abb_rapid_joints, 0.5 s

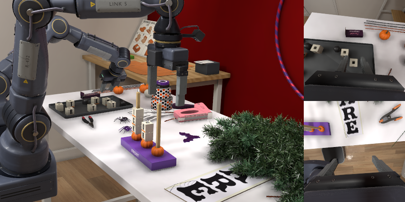R joints -3 1 -36 75 -16 93 -36, 321 -500 303, 0 0 -100, 0 -100 0, 110. L joints 3 53 2 62 -64 77 112, 611 392 82, -2 64 -77, 100 2 0, 38. Torso joints 503. Base. Camera -254 -1316 571, 53 80 -27, 84 -54 3
T_ROB_R: MoveAbsJ [-2.6,1.1,-36.3,74.9,-16.0,92.8,-35.9], vmax, fine, tool0;
T_ROB_R: g_MoveTo 110.0;
T_ROB_L: MoveAbsJ [3.3,53.0,1.6,61.8,-64.1,77.2,111.8], vmax, fine, tool0;
T_ROB_L: g_MoveTo 38.2;
Set_torso [503.2];
Set_base [0.0,0.0,0.0];

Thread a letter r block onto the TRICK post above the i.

T_ROB_L: MoveAbsJ [4.2,56.2,0.5,62.6,-64.7,73.9,114.7], vmax, fine, tool0;
